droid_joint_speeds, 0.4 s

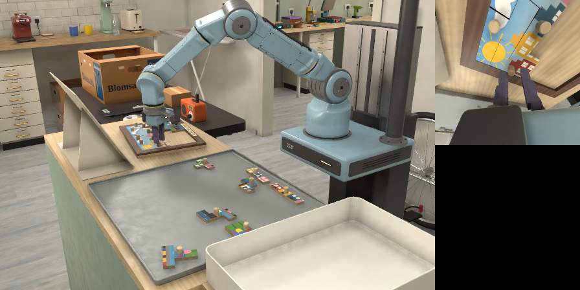R joints 6 51 -23 85 8 58 6, 615 -201 908, -1 0 -100, -85 -53 0, 20. Torso joints 542. Base. Camera 1134 1109 1417, -46 -81 -36, -86 50 -2

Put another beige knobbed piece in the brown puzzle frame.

[-0.19, -0.34, 0.09, 0.41, -0.13, -0.14, -0.22, 0.72, 0.000, 0.000, 0.000, 0.000]
